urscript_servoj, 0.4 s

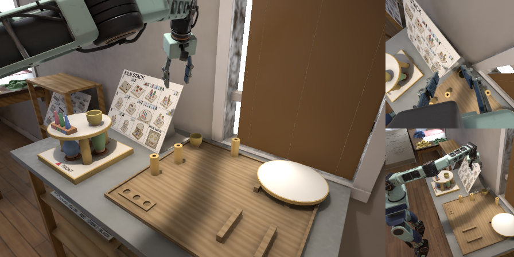R joints 35 70 79 60 -55 67 -43, 747 33 305, 30 34 -89, 87 -48 11, 69. Torso joints 426. Base. Camera 52 -542 539, 73 52 -44, 59 -81 2
servoj([0.6122, 1.2267, 1.3779, 1.0427, -0.9640, 1.1642, -0.7420])
rq_move(128)
set_torso([0.426])
set_base([0.000, 0.000, 0.0000])

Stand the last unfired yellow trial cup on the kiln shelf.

servoj([0.5664, 1.3602, 1.4196, 0.7031, -0.8613, 1.1592, -0.8507])
